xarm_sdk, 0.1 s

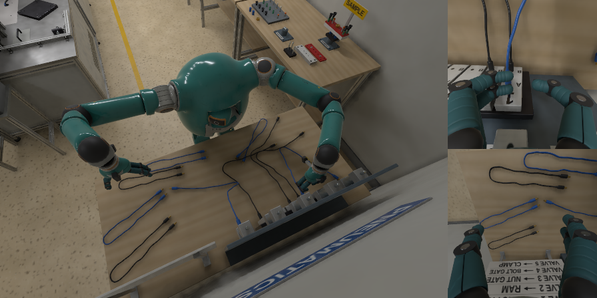R 315 -465 255, 0 0 -100, 0 100 0, 126, tips 0 -75 146, 12 74 147, -12 74 147. L 588 208 123, 19 0 -98, 1 100 0, 27, tips 0 23 129, 12 -21 131, -12 -21 131. Base. Camera 680 -255 974, -42 20 -88, 40 92 2
right.set_servo_cartesian([314.7, -464.9, 255.4, 180.0, 0.1, -180.0])
right.set_gripper_position(850)
right.move_thumb(0.0, -74.9, 145.6)
right.move_index(11.5, 73.6, 146.7)
right.move_middle(-11.5, 73.6, 146.7)
left.set_servo_cartesian([587.6, 207.9, 122.9, 179.8, 10.7, 179.6])
left.set_gripper_position(181)
left.move_thumb(0.0, 22.8, 129.5)
left.move_index(11.5, -21.0, 130.9)
left.move_middle(-11.5, -21.4, 130.5)
base.move(0.0, 0.0, 0.0)

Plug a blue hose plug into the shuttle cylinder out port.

right.set_servo_cartesian([314.7, -464.3, 255.6, 180.0, 0.0, -180.0])
left.set_servo_cartesian([580.9, 268.9, 118.9, 180.1, 10.1, 186.1])
left.set_gripper_position(176)
left.move_thumb(0.0, 22.6, 129.5)
left.move_index(11.5, -21.1, 131.0)
left.move_middle(-11.5, -21.8, 130.8)
